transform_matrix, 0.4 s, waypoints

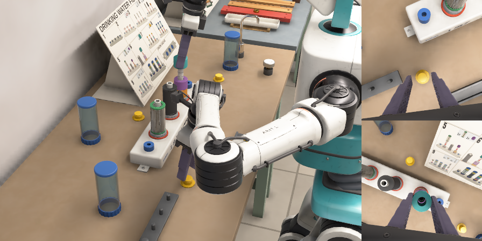R 526 -150 1038, 20 5 -98, 27 -96 0, 42. L 385 199 910, 20 -5 -98, -25 -97 0, 47. Base. Camera 51 1238 1807, 27 -78 -56, -95 -32 0
right matrix: 0.943 0.267 0.199 0.526 0.261 -0.964 0.052 -0.150 0.206 0.003 -0.979 1.038; gripper: 0.042
left matrix: 0.949 -0.247 0.195 0.385 -0.241 -0.969 -0.054 0.199 0.203 0.004 -0.979 0.910; gripper: 0.047
base: 0.000 0.000 0.000

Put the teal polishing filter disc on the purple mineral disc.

right matrix: 0.943 0.267 0.200 0.526 0.261 -0.964 0.052 -0.150 0.206 0.003 -0.978 1.030; gripper: 0.032
left matrix: 0.949 -0.247 0.196 0.385 -0.241 -0.969 -0.054 0.199 0.203 0.004 -0.979 0.910
